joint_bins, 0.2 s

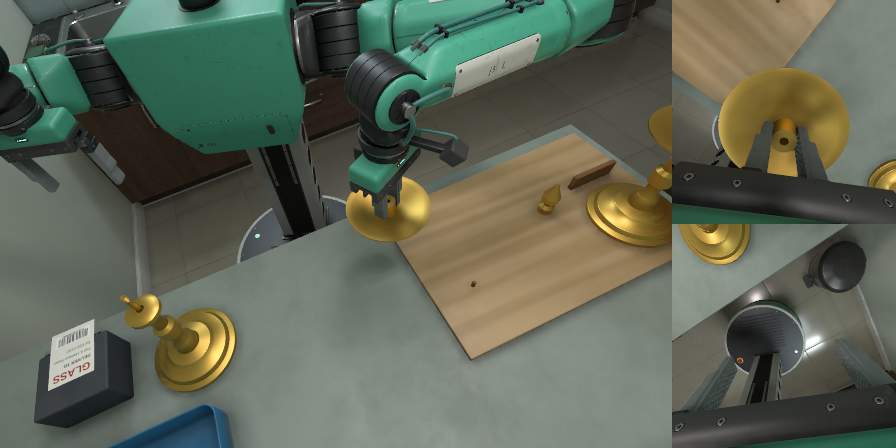R joints 112 54 -77 135 -58 101 -94, 349 -201 267, -1 0 -100, 0 -100 0, 110. L joints 118 68 -102 131 107 -94 112, 410 296 191, -1 0 -100, 76 -65 -1, 24. Torso joints 553. Camera 772 263 642, -59 -9 -80, 3 99 -13

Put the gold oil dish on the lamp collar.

128 128 128 128 128 128 128 255 129 96 130 116 136 136 146 34 128
